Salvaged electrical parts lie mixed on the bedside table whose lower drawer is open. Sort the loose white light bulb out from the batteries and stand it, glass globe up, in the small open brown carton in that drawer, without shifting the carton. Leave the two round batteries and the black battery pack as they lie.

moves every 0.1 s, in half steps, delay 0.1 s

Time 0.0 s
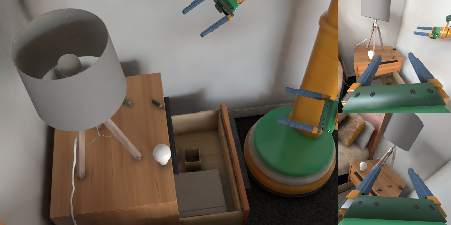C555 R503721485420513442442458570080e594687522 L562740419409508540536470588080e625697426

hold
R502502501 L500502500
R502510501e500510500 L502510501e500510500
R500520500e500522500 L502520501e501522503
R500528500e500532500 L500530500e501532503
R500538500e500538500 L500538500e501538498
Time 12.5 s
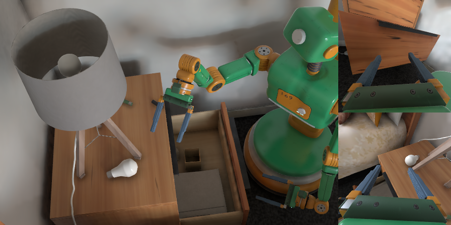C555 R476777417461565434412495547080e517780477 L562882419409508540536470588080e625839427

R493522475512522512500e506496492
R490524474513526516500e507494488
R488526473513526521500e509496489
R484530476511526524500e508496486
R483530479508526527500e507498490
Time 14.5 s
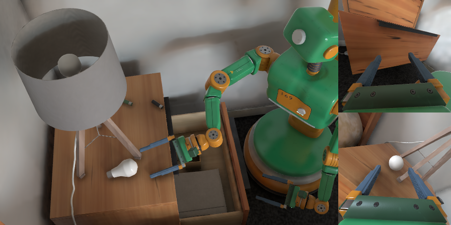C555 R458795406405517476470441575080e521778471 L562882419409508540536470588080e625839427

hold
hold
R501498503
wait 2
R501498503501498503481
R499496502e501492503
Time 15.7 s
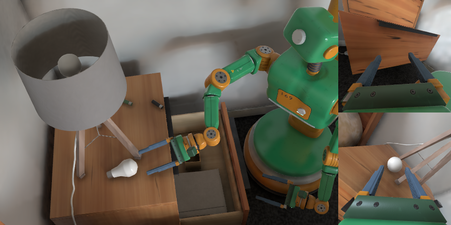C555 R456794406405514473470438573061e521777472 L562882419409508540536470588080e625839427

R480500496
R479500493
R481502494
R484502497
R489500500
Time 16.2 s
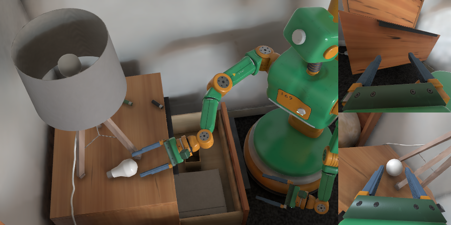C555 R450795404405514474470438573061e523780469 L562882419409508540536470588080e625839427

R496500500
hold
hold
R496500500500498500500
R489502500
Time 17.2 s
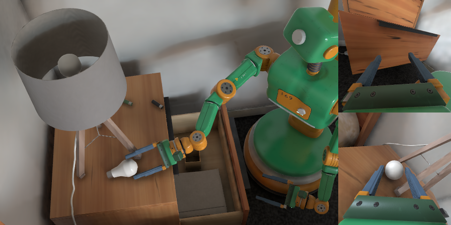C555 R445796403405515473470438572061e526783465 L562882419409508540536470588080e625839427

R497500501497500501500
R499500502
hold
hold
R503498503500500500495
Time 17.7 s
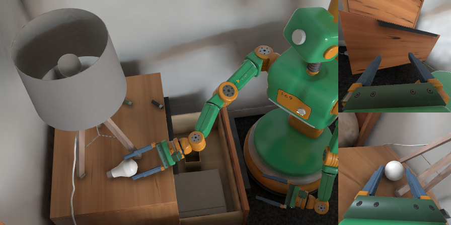C555 R444796403405514473470439573061e527784464 L562882419409508540536470588080e625839427

hold
R501498503500500500495
hold
R504500502500500500495
R507498503
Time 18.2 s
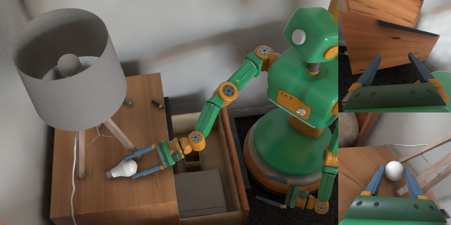C555 R444796403405514473470439573054e527784464 L562882419409508540536470588080e625839427

R509494504
R515490505
R524488506
R531486509
R535484511
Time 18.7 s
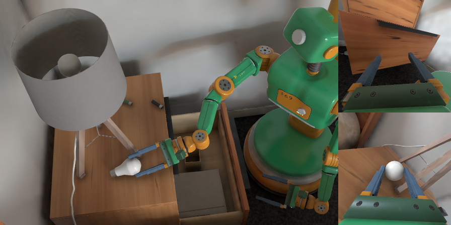C555 R449794404405514472470439573054e523779469 L562882419409508540536470588080e625839427

R535486511
R531488509
R519492506
hold
hold
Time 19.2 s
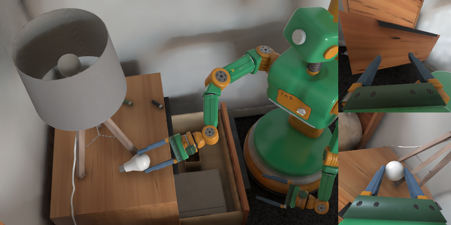C555 R455791405405514473470439573054e521776472 L562882419409508540536470588080e625839427

R526490505505498493500e501476507
R552480510508494486500
R575470517509492480500
R589466526510492476500
R598466536511490474500
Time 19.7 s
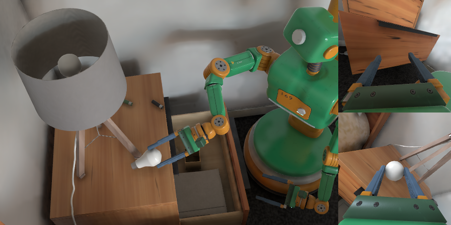C555 R470786409409528469458439567054e521765479 L562882419409507540536470588080e625839427

R598470545512490472500
R597478553514490469500
R595490558516488468500
R587508561516488468500
R575528563516488468500
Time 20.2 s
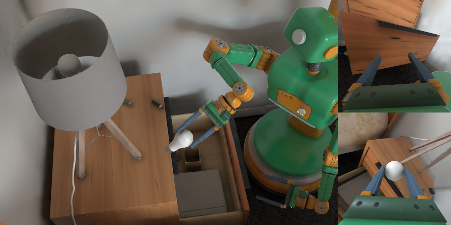C555 R495782423424555464435446554054e521757491 L562882419409507540537470588080e625839427

R558552562517490466500
R542572559518490464500
R527586558520490465500e478530547
R514596558519490467500e479538550
R504602556519492467500
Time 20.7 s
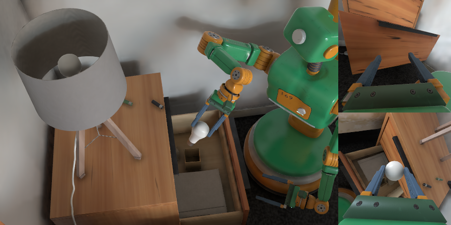C555 R504801438448579468417461539054e515763504 L562882419409508540536470588080e625839426

R498602554518492469500
R495600552517492470500
R493600551514492473500
R492600549513492475500
R491600546514492478500
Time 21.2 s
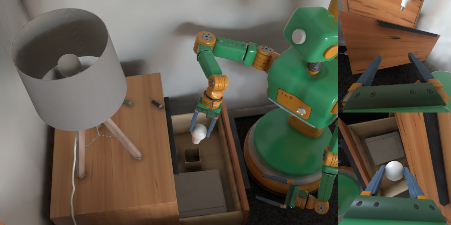C555 R502829452474594478406481528054e513777516 L562882419409508540536470588080e625839426

R490600544512494477500
R490598539511494479500
R489594530509494484500
R489586521507496490500
R488568512503498493500e494514489
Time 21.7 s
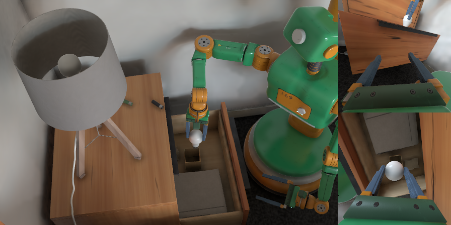C555 R499856461493599487402496521054e513786519 L562882419409508540536470588080e625839426

R491550507502498494500
R495526502
R500508500
L502500501
hold
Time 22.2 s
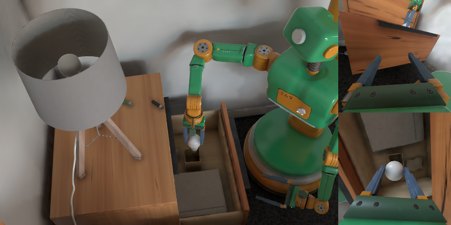C555 R498863462496599488402498520054e512787517 L562882419409508540536470588080e625839426

hold
hold
hold
R501498498
hold
R501498498
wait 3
R495524496503500499500
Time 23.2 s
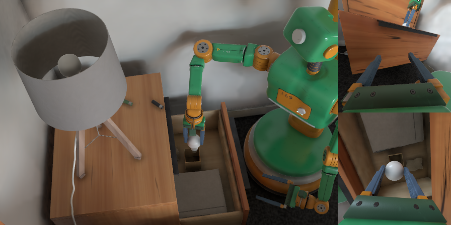C555 R498863462496599488402498520054e512787517 L562882419409508540536470588080e625839426

R490550493
R488564493503500499500
R490564493502500501500
R493558495502500501500
R496552498
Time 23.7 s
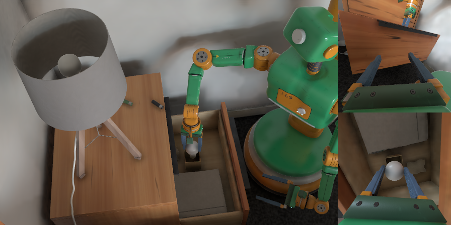C555 R496877460498599490402500520054e511794508 L562883419409508540536470588080e625839426

R498542499
R500534500
R500524500
R502518501
R500512500
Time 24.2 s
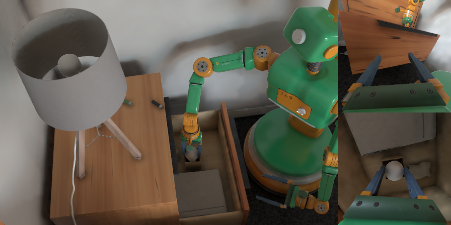C555 R495887460498599490402500520054e512798505 L562883419409508540536470588080e625839426

R500508500
hold
hold
R502500501500500500515
hold
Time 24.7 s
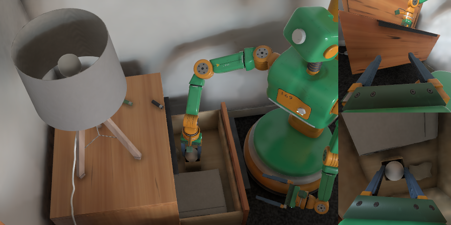C555 R495888460498599490402500520057e512799505 L562882419409508540536470588080e625839426

hold
hold
R500494500
R502476501
R502452501500500500512
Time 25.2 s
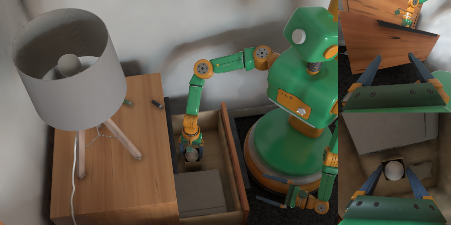C555 R495888460498600490402500520069e512798506 L562883419409508540536470588080e625839426

R503428499
R503414499e495456522
R503412499
R503416499
R504428500
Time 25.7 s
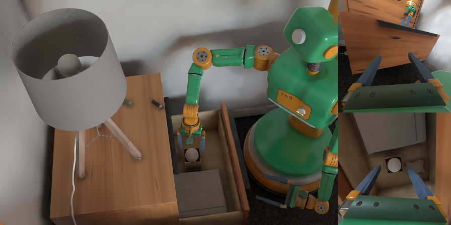C555 R495867460497599490402499520080e511788512 L562882419409508540536470588080e625839427

R504444502
R502468501
hold
hold
hold
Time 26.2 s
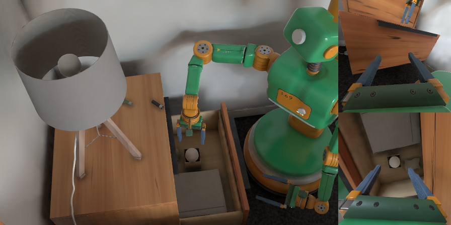C555 R496857460497599490402499520080e511785513 L562882419409508540536470588080e625839427

hold
hold
hold
hold
hold
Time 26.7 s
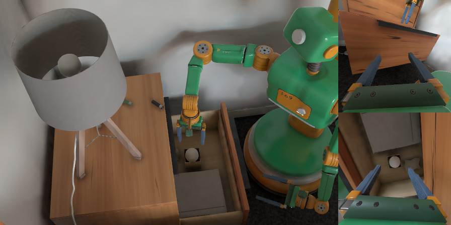C555 R496857460498600490402499520080e511785513 L562882419409508540536470588080e625839427

hold
hold
hold
hold
hold
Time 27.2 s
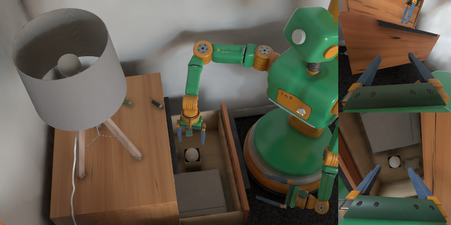C555 R496857460498600490402499520080e511785513 L562882419409508540536470588080e625839427

done
